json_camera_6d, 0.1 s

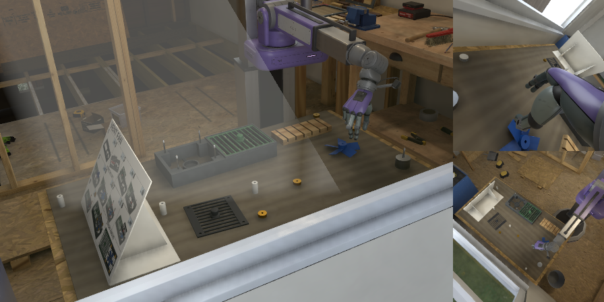R 442 -66 1607, 7 88 48, -65 40 -64, 62, tips 15 9 122, 24 86 123, 6 86 123, -8 31 78, -18 32 70. Base. Camera 870, -7 -88 -48
{"arm": {"position": [0.442, -0.066, 1.607], "rotation": [0.755, 0.266, -0.600, -0.652, 0.400, -0.644], "gripper": 0.062, "thumb": [0.015, 0.009, 0.122], "index": [0.024, 0.086, 0.123], "middle": [0.006, 0.086, 0.123], "ring": [-0.008, 0.031, 0.078], "little": [-0.018, 0.032, 0.070]}, "base": [0.000, 0.000, 0.000]}

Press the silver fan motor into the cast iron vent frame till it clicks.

{"arm": {"position": [0.500, -0.061, 1.590], "rotation": [0.761, 0.261, -0.594, -0.645, 0.407, -0.647], "gripper": 0.062, "thumb": [0.015, 0.009, 0.122], "index": [0.024, 0.086, 0.123], "middle": [0.006, 0.086, 0.123], "ring": [-0.008, 0.031, 0.077], "little": [-0.018, 0.033, 0.070]}, "base": [0.000, 0.000, 0.000]}
